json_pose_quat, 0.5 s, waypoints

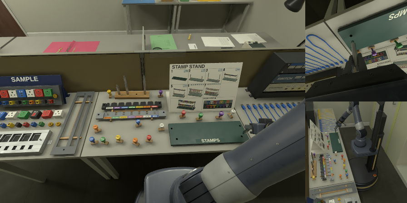R 337 -360 109, 57 -1 -82, 4 100 2, 15. Head -3 50. Camera 17 148 717, 64 -3 -77, -5 -100 0
{"arm": {"position": [0.337, -0.360, 0.109], "rotation": [0.301, 0.022, 0.953, 0.001], "gripper": 0.015}, "head": [-0.051, 0.871]}

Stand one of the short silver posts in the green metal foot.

{"arm": {"position": [0.330, -0.361, 0.092], "gripper": 0.000}, "head": [-0.054, 0.872]}
